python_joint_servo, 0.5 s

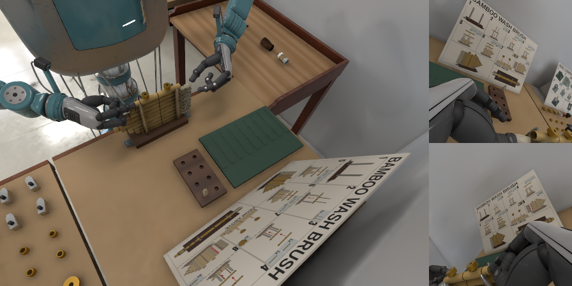R joints -7 46 -37 123 -42 -1 145, 338 -63 134, 8 97 -24, 99 -6 10, 0, tips 21 44 80, 17 49 125, 6 43 75. L joints 18 69 -60 122 79 6 53, 353 128 127, -3 -96 -28, -99 -2 16, 11, tips 15 -28 124, 16 -65 125, 7 -43 74. Torso joints 340. Base. Camera 745 -163 586, -39 39 -84, 60 80 9
right.servo_j([-0.120, 0.803, -0.646, 2.152, -0.735, -0.014, 2.528])
right.gripper.move(0.000)
right.move_thumb(0.021, 0.044, 0.080)
right.move_index(0.017, 0.049, 0.125)
right.move_middle(0.006, 0.043, 0.075)
left.servo_j([0.314, 1.198, -1.056, 2.133, 1.380, 0.097, 0.932])
left.gripper.move(0.011)
left.move_thumb(0.015, -0.028, 0.124)
left.move_index(0.016, -0.065, 0.125)
left.move_middle(0.007, -0.043, 0.074)
torso.move(0.340)
base.move(0.000, 0.000, 0.000)

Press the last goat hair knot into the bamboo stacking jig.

right.servo_j([-0.117, 0.804, -0.649, 2.153, -0.733, -0.015, 2.529])
right.move_index(0.016, 0.049, 0.125)
left.servo_j([0.169, 0.940, -0.566, 2.124, 1.013, -0.520, 1.060])
left.move_index(0.015, -0.065, 0.125)
left.move_middle(0.007, -0.043, 0.075)
